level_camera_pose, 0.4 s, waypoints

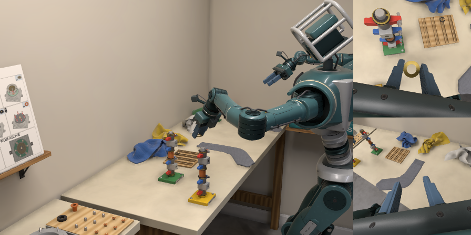R 464 458 2150, -80 57 -19, -22 1 97, 43. L 87 575 1683, -34 86 38, 74 0 68, 31. Base. Camera 1605, 0 29 96, 100 0 0
R616615787420557481478501597043 L522644671466586538574500568031 B500500500

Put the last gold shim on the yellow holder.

L524636638472586542583499556028
